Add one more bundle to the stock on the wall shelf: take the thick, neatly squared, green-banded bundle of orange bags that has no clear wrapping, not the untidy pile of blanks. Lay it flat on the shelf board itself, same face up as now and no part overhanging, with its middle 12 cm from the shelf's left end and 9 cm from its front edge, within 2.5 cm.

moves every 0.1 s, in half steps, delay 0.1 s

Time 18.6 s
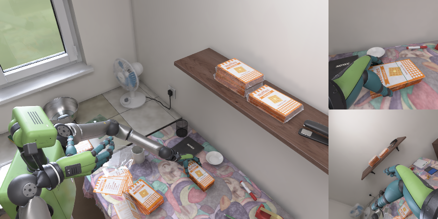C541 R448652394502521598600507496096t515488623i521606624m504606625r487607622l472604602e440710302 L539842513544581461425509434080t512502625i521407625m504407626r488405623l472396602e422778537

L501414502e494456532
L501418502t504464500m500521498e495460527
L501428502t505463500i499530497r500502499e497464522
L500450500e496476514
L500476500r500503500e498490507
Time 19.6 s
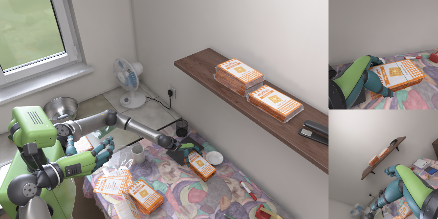C541 R448652394502521598600507496096t515488623i521606624m504606625r487607622l472604602e441710302 L539820513544581461425509435080t514504625i521408625m504409626r488409622l472396602e421766545

L473432482
L467418478499498498500i499528498m500518498r500504500e481466525
L464404474e481460525
L463404473498498501500e484462522
L463402473497498499500e485464518
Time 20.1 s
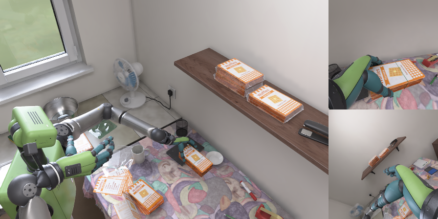C541 R448652394502521598600507496096t515488623i521606624m504606625r487607622l472604602e441710302 L531800507545580461426509433080t514504625i520408625m504409626r488409622l472396602e416759550

L462400475497498499500
L461400480
L463398483498498501500
L464396487
L465394491499498498500
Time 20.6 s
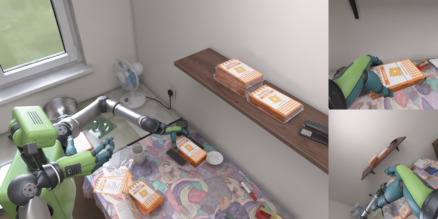C541 R448652394502521598600507496096t515488623i521606624m504606625r487607622l472604602e441710302 L520773501547580462428509431080t514504625i520408625m504409626r487409622l472396602e413750555

L465394497499498498500e493460509
L467394503497498499500e493458509
L468392511497498499500
L469394513
L470396519500498500500
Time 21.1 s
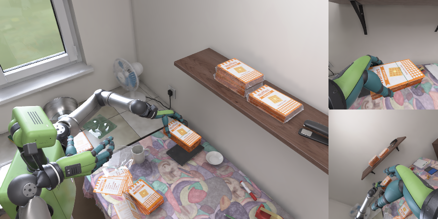C541 R448652394502521598600507496096t515488623i521606624m504606625r487607622l472604602e441710302 L510742502548579462430509430080t514504625i520408625m504409626r487409622l472396602e411739557

L472398524500496500500
L474398528497498499500
L474398530497498499500e498464501
L474398534
L474396534499498498500
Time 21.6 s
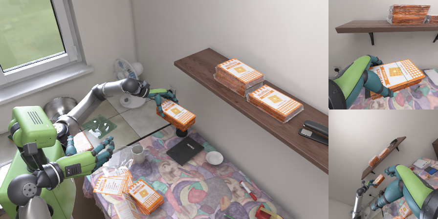C541 R448652394502521598600507496096t515488623i521606624m504606625r487607622l472604602e441710302 L503714510549579463431509428080t514504625i520408625m504409626r487409622l472396602e411730557

L474398534499496498500
L476400534
L481398538497498499500
L488402544497496499500e516454484
L501406552e517452481
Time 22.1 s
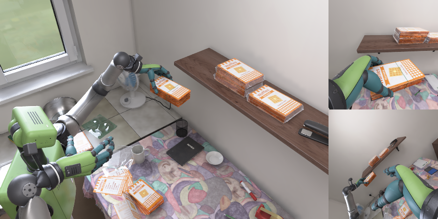C541 R448652394502521598600507496096t515488623i521606624m504606625r487607622l472604602e441710302 L497687520551578463433509426080t514504625i520408625m504409626r487409622l472396602e415719554

L516416560t502461501i500527498r500505501
L539434569499498498500
L557456573501496497500
L572478573r500503500
L579494570
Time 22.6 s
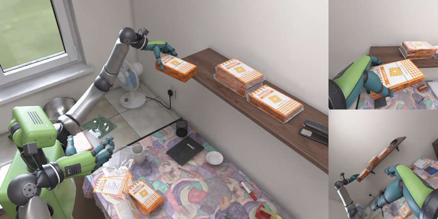C541 R448652394503521598600507496096t515488623i521606624m504606625r487607622l472604602e441710302 L506672537551578464434509425080t514504625i520408625m504409626r487410623l472396602e421711548

L585510568
L585520564
L584524560
L578520555
L564516545
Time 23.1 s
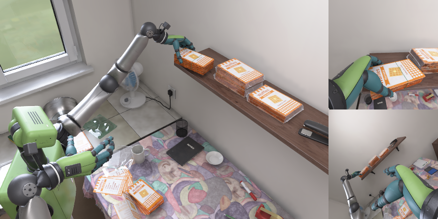C541 R448652394503521598600507496096t515488623i521606624m504606625r487607622l472604602e441710302 L529676554551578463434509426080t514504625i520408625m504409626r487409623l472396602e431705539

L547514532
L527508516
hold
hold
L501498502
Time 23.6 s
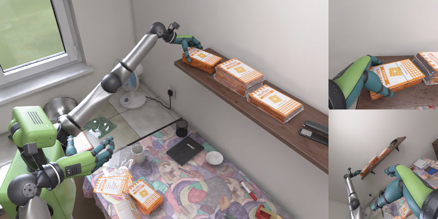C541 R448652394502521598600507496096t515488623i521606624m504606625r487607622l472604602e441710302 L537678560552577464434509425080t514504625i520408625m504409626r487409623l472396602e436697529

L501498502500498500500
L500498500
L499500498
L503506501499502498500
L504514505499504498500
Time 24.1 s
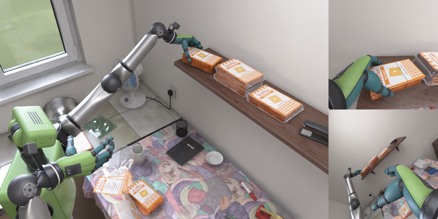C541 R448652394502521598600507496096t515488623i521606624m504606625r487607622l472604602e441710302 L537678560552577465435510425080t514504625i520408625m504409626r487409623l472396602e436697529

L505518507500504500500
L505516507
L503508503
hold
hold
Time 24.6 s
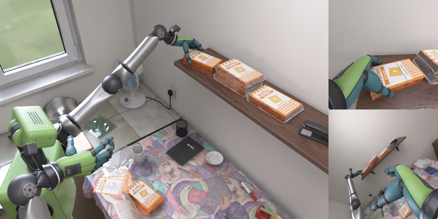C541 R448652394502521598600507496096t515488623i521606624m504606625r487607622l472604602e441710302 L538682562552577463433510426080t514504625i520408625m504409626r487409623l472396602e437700530

hold
L502500499500502500500t502471502i500521499m500514499r500503500
Lt500490502i500507501m500505500r500501500
L500500500t500501500i500499500m500499500r500499500
Lt499501499i500499500m500499500r500498500l500498499
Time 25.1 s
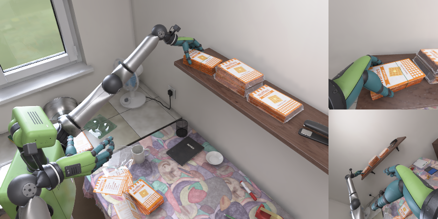C541 R448652394502521598600507496096t515488623i521606624m504606625r487607622l472604602e441710302 L538682561551578463432509427083t514505625i520407625m503408627r487409623l472396602e437699530

Lt499500499i500499500m500499500r500498500l500497498
Lt499500499i500499500m500499500r500498500l500497498
Lt499505497i500495501m500494500r500493500l500496497
Lt500513493i501483495m501482496r500482496l501493494
Lt503524486i501477490m501479493r500478492l499488490
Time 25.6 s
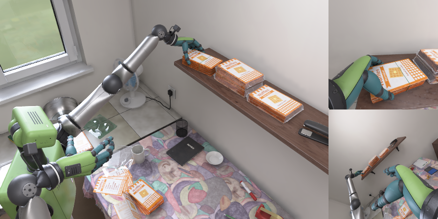C541 R448652394502521598600507496096t515488623i521606624m504606625r487607622l472604602e440710302 L538682561551577463433509427095t514511622i520400626m503402627r487402623l472393600e437699530

Lt498522485i501482490m501477488r501480490l498486487
Lt500513489i501487491m500487491r501488493
Lt499502497i500492494r500493495l499494494
Li500494495l499496496
Lt501499502i500499498r500498499l500498498
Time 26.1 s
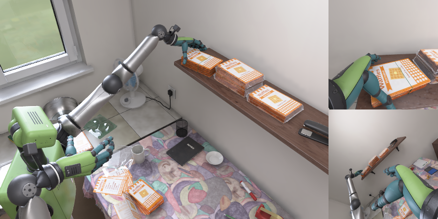C541 R448652394502521598600507496096t515488623i521606624m504606625r487607622l472604602e441710302 L538682562551577463433510427096t515535607i521377614m504377615r487378611l471380589e437699530

Ll500501500
Ll501502502
Lt499499500
L502498499501500497500
L508488499501500491500
L515478501499500484500
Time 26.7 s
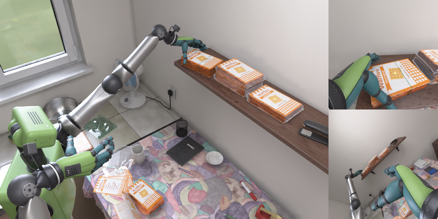C541 R448652394502521598600507496096t515488623i521606624m504606625r487607622l472604602e441710302 L539681561553576463433512427096t515534608i521378614m504377614r488377611l471381590e437700530

L514462497498500475500
L506452492498500471500e485526531
L478460478500500475500t500499502
L452474464499500485500t500498503
L432484451499500492500t500497503
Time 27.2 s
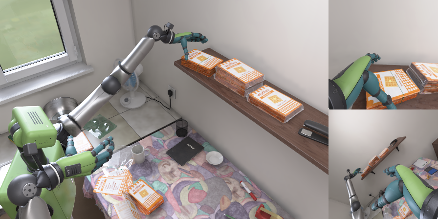C541 R448652394502521598600507496096t515488623i521606624m504606625r487607622l472604602e441710302 L538671558567564463437524426096t515533610i521378614m504377614r488377611l471381590e434705537

L421488443t500497502
L411494438t500498502
L409494438498502501500
L408494436e452512532
L411492438
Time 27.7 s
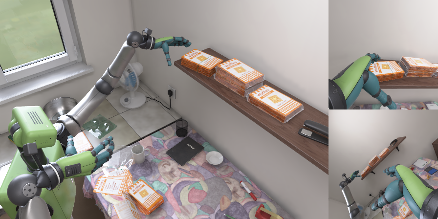C541 R448652394502521598600507496096t515488623i521606624m504606625r487607622l472604602e441710302 L513669540570562463438526426096t515529613i521378614m504377614r488377611l471381590e418717552

L417492442
L428494451
L448496465
L475498483
hold
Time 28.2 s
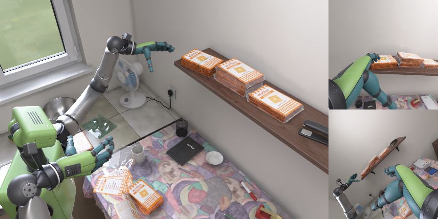C541 R448652394502521598600507496096t515488623i521606624m504606625r487607622l472604602e441710302 L497667529569562463438526426096t515529613i521378614m504377614r488377611l471381590e412718555

hold
hold
hold
hold
hold
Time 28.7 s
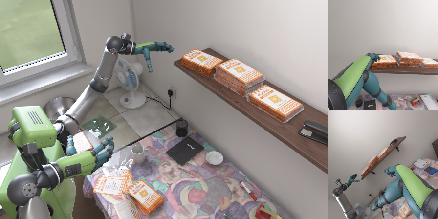C541 R448652394502521598600507496096t515488623i521606624m504606625r487607622l472604602e441710302 L497667529569562463437525426096t515529613i521378614m504377614r488377611l471381590e413718555

hold
hold
hold
hold
hold
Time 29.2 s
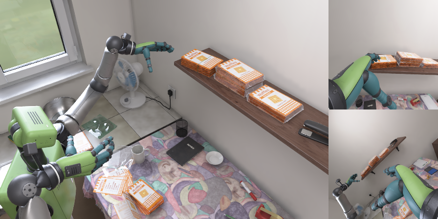C541 R448652394502521598600507496096t515488623i521606624m504606625r487607622l472604602e441710302 L497667529569562463437525426096t515529613i521378614m504377614r488377611l471381590e413718555

done
